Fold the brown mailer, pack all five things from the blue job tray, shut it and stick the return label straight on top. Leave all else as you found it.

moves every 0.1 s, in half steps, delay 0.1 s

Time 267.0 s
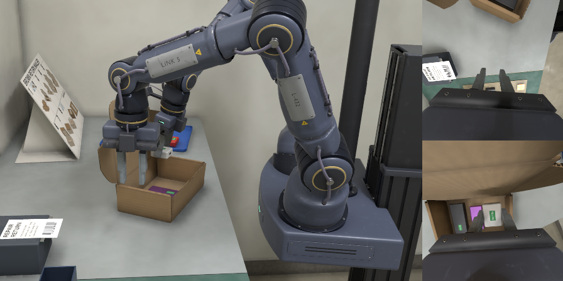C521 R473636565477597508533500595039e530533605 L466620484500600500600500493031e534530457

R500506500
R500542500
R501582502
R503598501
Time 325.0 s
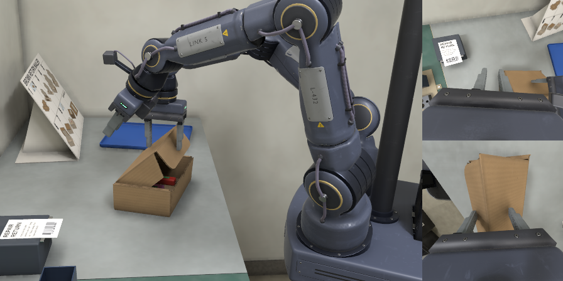C521 R476627551500600500402501518072e542558592 L450598505446580527528486595026e544523449

R495520503
R498512501
hold
hold
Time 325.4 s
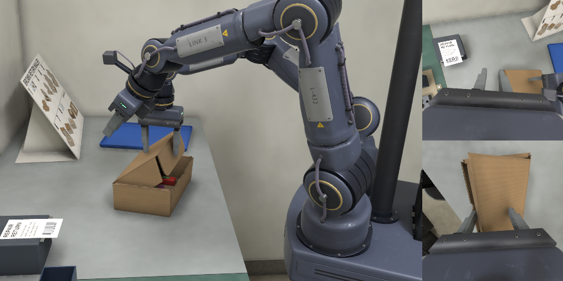C521 R474631551500600500402500518072e540560592 L450598504446580527528486595026e544523449

hold
R504508500
R511516499
R512522498
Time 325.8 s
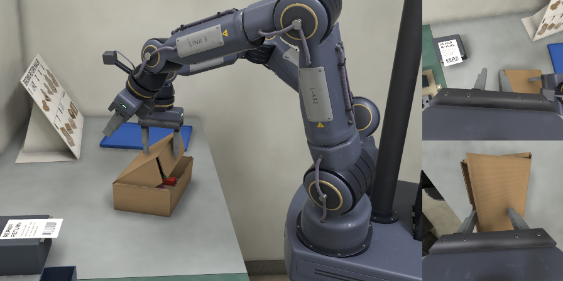C521 R474632551500600500402500518072e540561592 L450598505446580527528486595026e544523449

R512520498
R513520500
R515518499
R515518499
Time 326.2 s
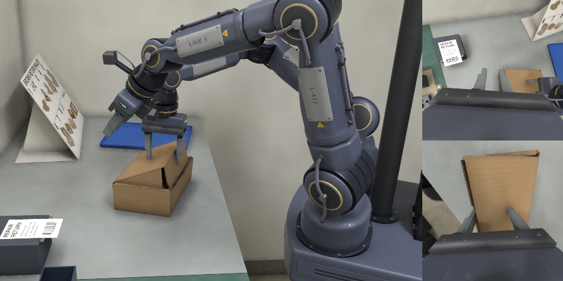C521 R476636551499600500402499518073e541561593 L450598505446580527528486595026e544523449

R517516498e497510508
R519516497
R522516495
R522516495
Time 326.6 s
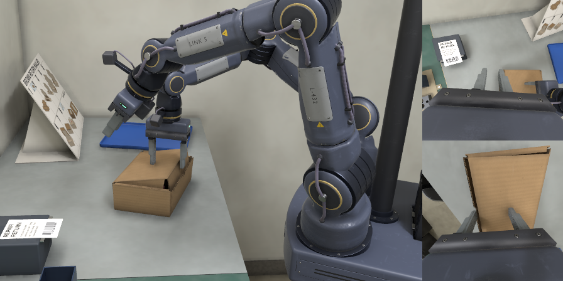C521 R479639550499600500402499518072e541561595 L450598505446580527528486595026e544523449

R521516496
R515516499
R509514500
R507510501
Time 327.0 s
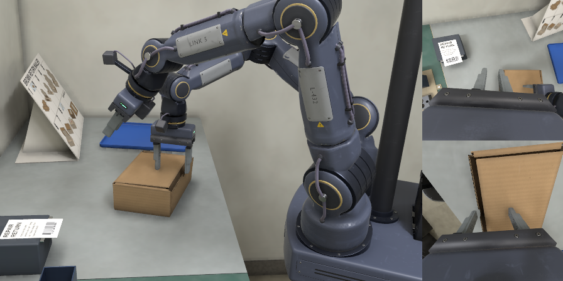C521 R482642550499600500402499518072e542561596 L450598504446580527528486595026e544523449

R504506500
hold
hold
R503464501
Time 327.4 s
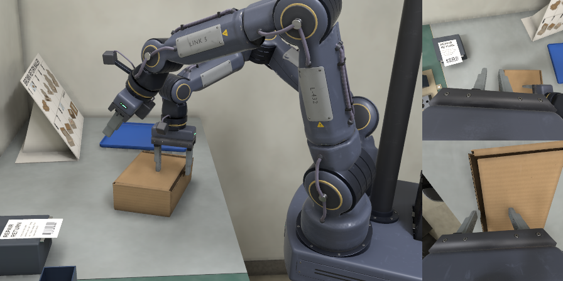C521 R482643550499600500402499518072e542562596 L450598504446580527528486595026e544523449

R502432508499500498482
R496424540
R493448578500500500460
R492466606e531500542
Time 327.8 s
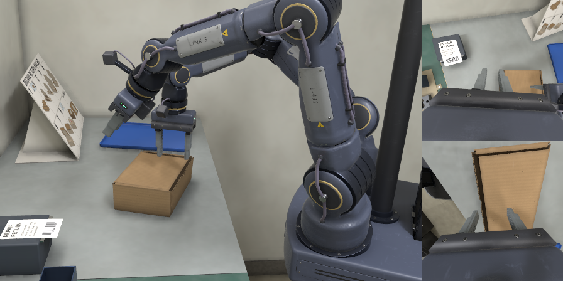C521 R482632555500600500402500518058e545557597 L450598504446580528528486595026e544523449

R491480613500500500460e528508544
R490484620e526512541
R491486608
R496490570
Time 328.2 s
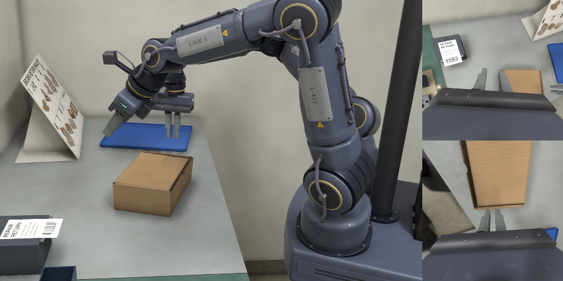C521 R480628579500600500402500518011e552558606 L450598505446580527528486595026e544523449

hold
hold
R501500497
hold
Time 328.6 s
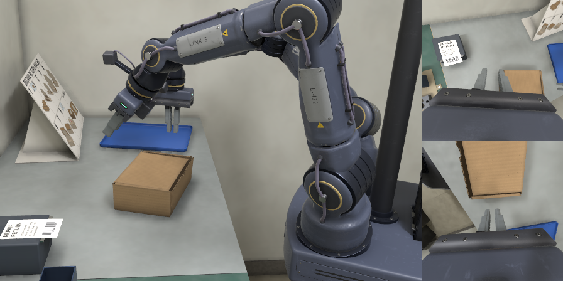C521 R479627585500600500402500518011e554558608 L450598505446580527528486595026e544523449

L501500502503498501500
L499506507506498499500
L498512514511496499500
L496518522516492501500
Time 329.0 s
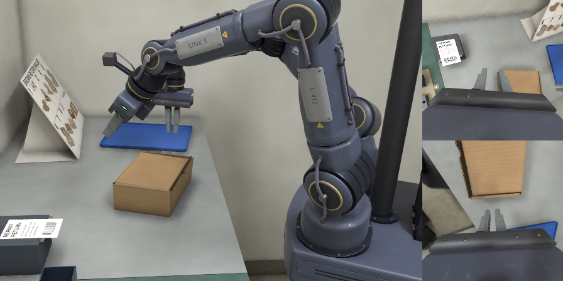C521 R479627585500600500402500518011e553558608 L450599506446579529527483595026e544524449

L494524528523488501500
L490530532528484501500
L488534533533480499500
L488538533538476499500
